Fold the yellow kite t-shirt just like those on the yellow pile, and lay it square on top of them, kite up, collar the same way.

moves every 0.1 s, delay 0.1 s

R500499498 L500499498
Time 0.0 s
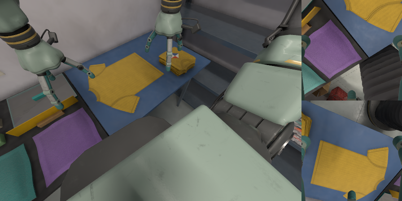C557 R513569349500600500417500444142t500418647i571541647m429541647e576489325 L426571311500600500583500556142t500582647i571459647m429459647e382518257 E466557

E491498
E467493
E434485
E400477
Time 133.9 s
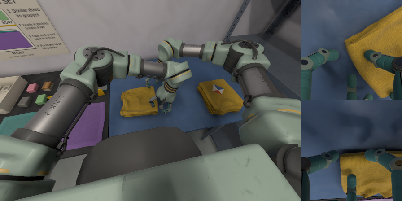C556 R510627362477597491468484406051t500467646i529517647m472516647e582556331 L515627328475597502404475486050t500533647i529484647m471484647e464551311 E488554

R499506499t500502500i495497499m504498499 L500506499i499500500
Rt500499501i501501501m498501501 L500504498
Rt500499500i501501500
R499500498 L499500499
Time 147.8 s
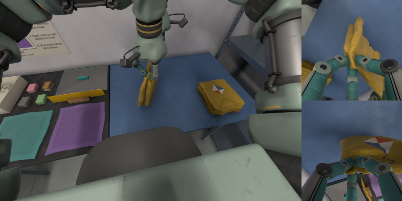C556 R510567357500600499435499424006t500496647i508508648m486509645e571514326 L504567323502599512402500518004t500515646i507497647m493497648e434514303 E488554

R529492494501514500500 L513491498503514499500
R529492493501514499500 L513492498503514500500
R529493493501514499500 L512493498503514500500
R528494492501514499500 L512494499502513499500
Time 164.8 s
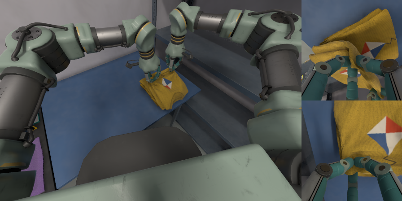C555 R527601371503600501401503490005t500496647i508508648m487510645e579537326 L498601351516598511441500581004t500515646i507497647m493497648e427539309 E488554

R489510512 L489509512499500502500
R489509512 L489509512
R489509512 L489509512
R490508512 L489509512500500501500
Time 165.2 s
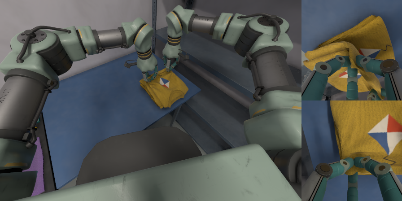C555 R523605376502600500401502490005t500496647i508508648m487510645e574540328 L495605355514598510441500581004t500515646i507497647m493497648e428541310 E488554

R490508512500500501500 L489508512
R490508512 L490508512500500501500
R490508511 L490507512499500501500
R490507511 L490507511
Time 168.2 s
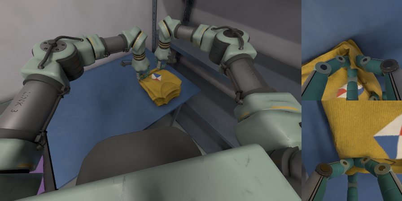C555 R512616391495600507401496489005t500496647i508508648m487510645e559549332 L484616371504599514442491581004t500515646i506497646m493497648e434547311 E488554

R498504502503500502500t500517489i479485484m515489490 L496504502502500503500
R498504501t500519488i476483481m518487488 L497504501
R498503501502500501500t500522485i473481477m521486485 L497504501501500502500
Rt500524483i471480474m524484482
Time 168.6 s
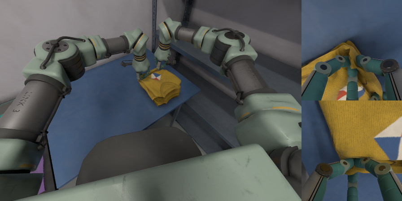C555 R512617393493599511401494489005t500496647i507508647m487510645e560551332 L483617372501599516442487580004t500515646i506497646m493498648e435547311 E488554

Rt500526482i468478471m526483480
L497503500
hold
hold
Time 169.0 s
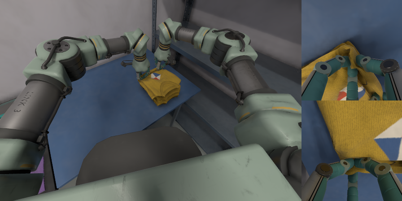C555 R511617393492599511401493489004t500496646i507508647m488510644e560551333 L483617372500599517442486580004t500515646i506497646m493498648e435547312 E488554

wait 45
R500502499 L497502499
R500501499499501500500 L497501499500499499500
R500500499 L497500499499499499500
R499499499498500499500 L498499499
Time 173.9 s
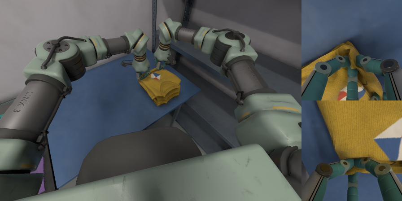C555 R511617393492599511401493489004t500496646i507508647m488510644e561551332 L483617372500599517442486580004t500515646i506497646m493498648e435547312 E488554

R500498498 L498498499498500499500
R500497498498500498500 L499497498498500498500
R500496497498500498500 L499497498497500498500
R500495497497500497500 L499496497497500498500
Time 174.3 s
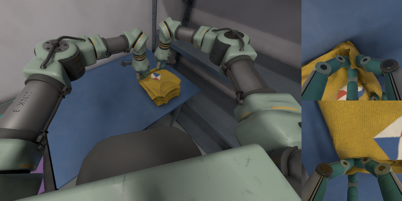C555 R512616393493599509401494489004t500496646i507508647m488510644e560550332 L483616372501599515442488580004t500515646i506497646m493498648e435547311 E488554

R500495496497500497500 L499496497497500497500
R501495496496500497500t500523484i471479475m523484483 L500496496496500497500
R502496495496500497500t500518488i477483482m516488489 L501496495496500496500
R502497495495500496500t500512493i484487489m509492494 L502497495495500496500
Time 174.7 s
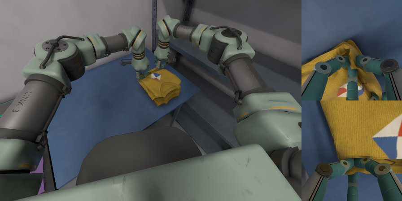C555 R512616392495600506401496489004t500496646i507508647m488509644e557549332 L483616371504599512441492581004t500515646i506497646m493498648e435547311 E488554

R502498495495500496500 L502497494495500496500
R502498495494500495500t500513493m510492494 L502498494494500496500
R502498494494500495500 L501498494494500496500
R502498494495500496500 L501498494494500496500
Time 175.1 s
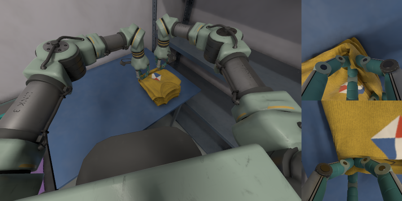C555 R513615391499600501401499489005t500496647i507508647m487510644e553548332 L484615370508599507441499581004t500515646i507497646m493498648e435547311 E488554

R502498494495500496500 L501499495495500496500
R502498495495500496500 L502499495496500496500
R502499495496500496500 L502499495496500496500
R501498495496500497500 L501499495496500497500
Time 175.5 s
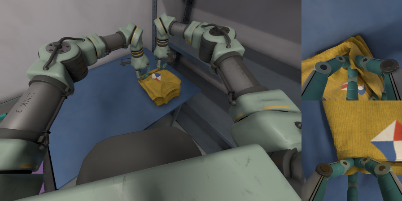C555 R514615389504600494401503489005t500496647i507508647m487510644e548548333 L485615369512599501441507581004t500514646i507497646m493498648e436548311 E488554

R501499495497500497500 L501499495496500497500
R501499495497500498500 L501499496497500498500
hold
hold
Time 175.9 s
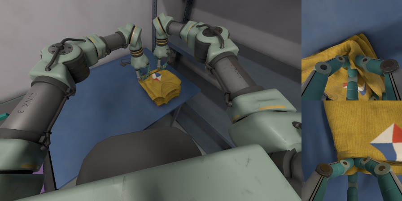C555 R514615389507599490401506489005t500496647i507508647m487509644e544548332 L486615368516599496441512580003t500514645i507497646m493498648e437549311 E488554

L499499497
hold
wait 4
R501499495
hold
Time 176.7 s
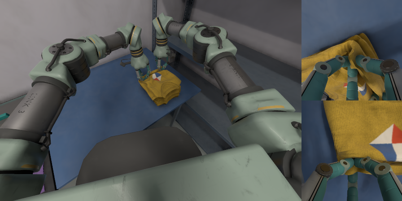C555 R514615388508599489401507489005t500496647i507508647m487509644e543548332 L486615367516599495442514580003t500514645i507497646m493498648e437549311 E488554

R502499496
hold
hold
hold
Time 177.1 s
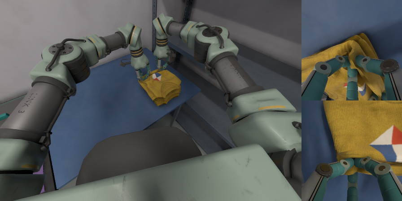C555 R515615388508599489401507489005t500496647i507508647m487509644e544548332 L486615367516599495441514580003t500514645i507497646m493498648e437549311 E488554

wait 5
R499499498t500511493i485488489m509492495 L499499498t500478487i472516475m531516473
R499498498t500503496i493492494m506494498 L498499499t500487494i484508488m518508486
R498498499t500491499i504499498m499498501 L497498500t500499500i502498498m499498497
R498498500501500500500t500492500i504500499m501498502 L497498501t500501501i507496500m494495499
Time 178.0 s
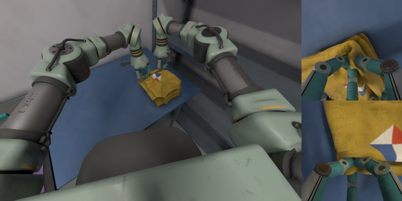C555 R514615388508599489401507489006t500494646i508507647m487508645e544548332 L486615368516599495441514580005t500514646i507496646m492497647e437549311 E488554

R497498501t500485500i511505500m496502501 L497498501501500501500t500507501i512493500m490493499
R496497502502500501500t500489501i508504501m498501501 L496498502t500504501i510495501
R496497502t500490500i509504500m493504500 L496497503502500501500t500508500i509495501m491495500
R495497502502500501500t500497500i504502500m495503500 L495497503502500501500t500504500i504498501m496498501
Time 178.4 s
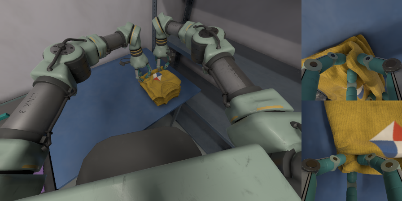C555 R514615389508599490401507489022t500480646i516509646m484509646e542548332 L485615369516599496441513580022t500519647i516490646m484491646e438549311 E488554

R495497503502500501500t500496500i505503500m494503500 L495497503502500501500t500505500i504498500m496497501
R495497503503500502500t500496500m496502500 L495498504502500502500t500504500i503498500m497498500
R495497503503500502500t500495500i504503500m496503500 L495498504503500502500t500505500i504498500m496497500
R495498503503500502500t500496500i504502500m497502500 L494498505503500502500t500503500m497498500
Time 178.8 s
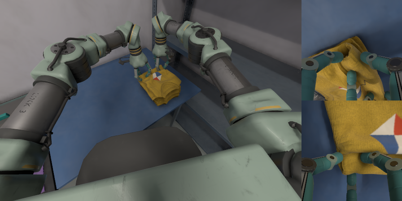C555 R512614392506600492401505489036t500474646i522513646m478513647e539548332 L483614371514599498441510580035t500526647i522487647m478487647e439549311 E488554

R495498504503500502500t500497500i503502500m497502500 L494498505504500502500t500503500i503498500m496498500
R494498504504500503500 L493498505504500502500
R494498504504500503500 L493499505504500503500i502499500
R494499504505500503500 L493499505504500503500
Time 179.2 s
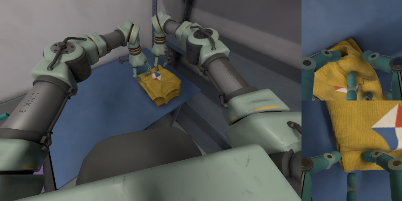C555 R510614394503600496401503489044t500470646i526515646m474515647e537549332 L482614373512599502441506581043t500530647i525485647m474485647e439548311 E488554

R495499504505500503500 L494498505505500503500
R494498504505500503500 L494498505505500503500
R494497504505500504500 L493497505505500504500
R494497504505500504500 L493497506505500504500
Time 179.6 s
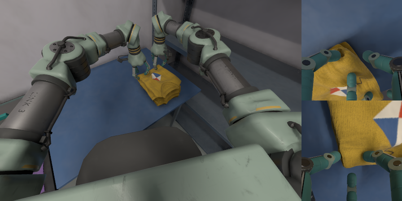C555 R508614396500600500401500489044t500470646i526515646m474515647e539549332 L480614375509599506441501581044t500530647i526485647m474485647e438548311 E488554

R495496504505500503500 L494496505505500503500
R495495503504500503500 L495496505505500503500
R496494502504500503500 L495495504504500503500
R496493501504500503500 L495494503503500503500
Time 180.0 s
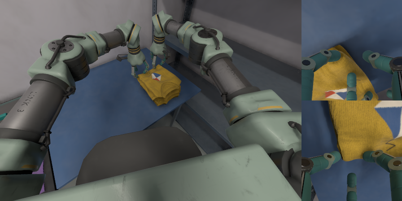C555 R506613399496600505401497489044t500470646i526515646m474515647e540549332 L478613378505599512441493581044t500530647i526485647m474485647e438547311 E488554

R497493500 L496492501503500502500
R498492500503500502500 L497492500503500502500
R498492499 L498492500
R499492499502500501500 L498492499502500501500
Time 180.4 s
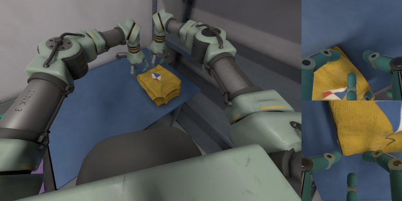C555 R505612400494599508401495489044t500470646i526515646m474515647e542548332 L477612380502599515441490580044t500530647i526485647m474485647e438545311 E488554

R499492498502500501500 L498492499
R500492498 L498493498501500501500
R500493497 L498494498501500501500
R500494497 L499495498
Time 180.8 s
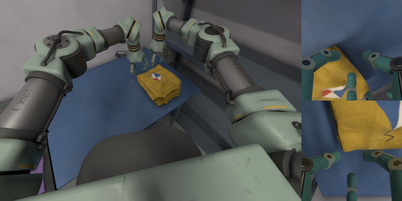C555 R505610401493599511401494489044t500470646i526515646m474515647e544547332 L476610380501599516442487580044t500530647i526485647m474485647e438544311 E488554

L499496498
hold
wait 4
R499498497 L500498497
hold
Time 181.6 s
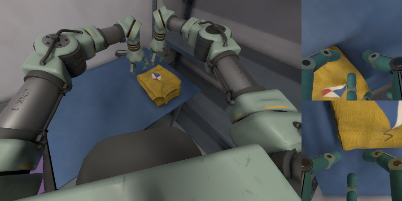C555 R505609401492599511401494489044t500470646i526515646m474515647e544546332 L476609380500599517442487580044t500530647i526485647m474485647e438543311 E488554

hold
hold
R502498494t500498500i502501500m498501500 L498499492501501499500
R503498490t500496500i504502500m496502500 L497499486502503499500t500502500i501499500m499500500
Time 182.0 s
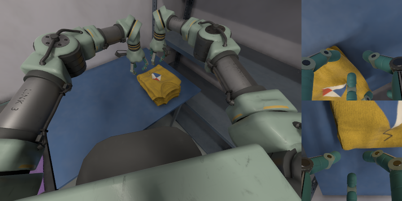C555 R505609401492599511401494489044t500470646i526515646m474515647e544546332 L477609380500599517442487580044t500530647i526485647m474485647e438543311 E488554

R505497485t500496500 L495498479502505498500
R505497482t500496500i504502500m497502500 L495498475502506497500t500502500i502499500m499499500
R507497480t500497500i503502500m497502500 L494498473502506497500m499499500
R507497479499500500500t500496500i504502500m496502500 L495498470503507497500t500502500m498499500
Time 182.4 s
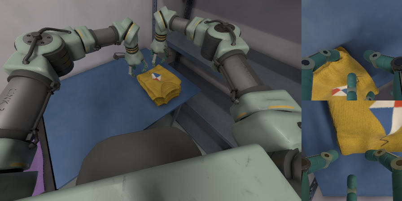C555 R506608398493599511401494489053t500466646i530517647m470517647e550545332 L476609375503598519445486582047t500532647i527484647m473485647e429542310 E488554

R508497477i503502500 L495498468503508496500t500501500
R508497476t500496500i503502500m497502500 L496499467503509496500t500502500i502499500m498499500
R509498475499500499500t500497500i503502500m497502500 L497501466503509496500
R509498475t500496500i503502500m496502500 L498503465503509496500t500502500
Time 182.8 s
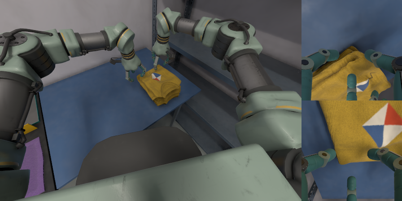C555 R508608391493599510401494489062t500461646i533519647m467519647e559544332 L474608366508597521451485586051t500533647i529484647m471483647e417541307 E488554

R510499474t500496500i503502500 L499505464503509496500m499499500
R510500474499500499500t500496500i504502500m497502500 L501506464503509496500t500502500i502499500m498499500
R510501474498500499500t500497500m497502500 L504509464503510496500
R510502475t500497500i504502500m496502500 L506511465503510495500t500502500m498499500
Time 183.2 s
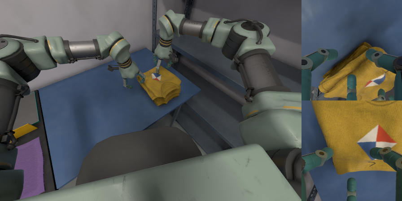C555 R512608383494599510401495489071t500456646i538522647m463522647e568543330 L474610354515596524461484590055t500536647i531482647m469482647e407542304 E488554

R510503475t500496500m496502500 L508513466503510495500
R510504475t500497500i503502500 L509514469503509495500i502499500
R510504476499500499500 L510516470503509496500t500501500m499499500
R510504477 L511517472503509496500t500502500m498499500
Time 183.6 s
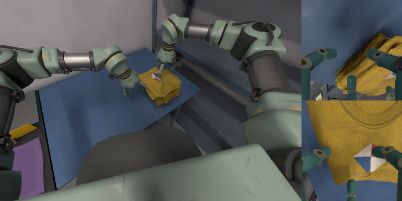C555 R515609375494599508401495489079t500452646i541524647m459524647e574544329 L477615344523594525470482594059t500537647i532481647m468482647e401547301 E488554

R510505478499500499500 L511518475503509496500
R509505479 L511518477502508496500t500502500i502499500m498499500
R508505480 L510517480502508497500
R507504482499500500500 L510516482502507497500t500502500i502499500m498499500
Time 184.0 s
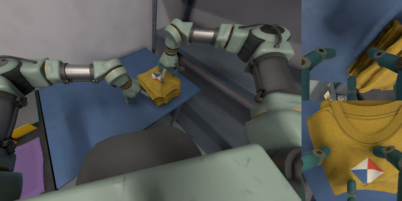C555 R518611368495600508401496489080t500452646i542524647m459524647e580544327 L481621336529592526478480596063t500540647i534481647m466480647e398553300 E488554

R507504484 L509514485502506497500m499499500
R505503486499500499500e505500498 L508512487502505498500
R504502490e502498499 L505508490
L502504494501502499500
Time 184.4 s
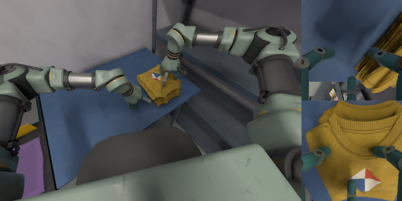C555 R520613364495600507401496489080t500452646i542524647m459524647e584545325 L484626332533591525484479596065t500541647i535480647m465480647e398558300 E488554

hold
hold
L500498499
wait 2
R499498499
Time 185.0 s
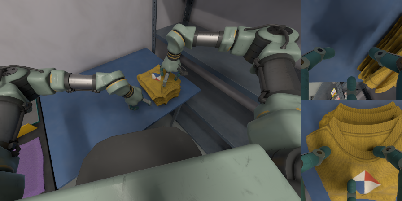C555 R521613363496600506401496489080t500452646i542524647m459524647e584544325 L484626331534590526485479596065t500541647i535480647m465480647e397559300 E488554

R499498500 L500499500
R499499501
hold
hold
hold
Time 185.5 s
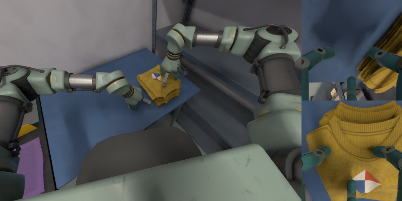C555 R521613364496600506401496489080t500452646i542524647m459524647e584544325 L484626332534590526485479596065t500541647i535480647m465480647e398559300 E488554

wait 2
R500502498
R500504498
R500506499
R499506499
R499505499
